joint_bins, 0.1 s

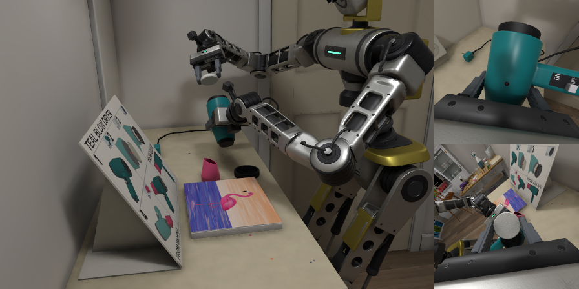R joints 49 61 -30 103 -59 75 -27, 442 -187 1075, 12 86 -49, 90 -31 -31, 55. L joints 44 18 -60 105 -121 49 -19, 417 -128 926, 20 -85 -49, -98 -16 -11, 77. Torso joints 395. Base. Camera 631 991 1248, -16 -93 -32, -98 19 -4

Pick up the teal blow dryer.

122 131 130 131 130 125 124 123 128 128 128 128 128 128 128 154 128 128 128 128
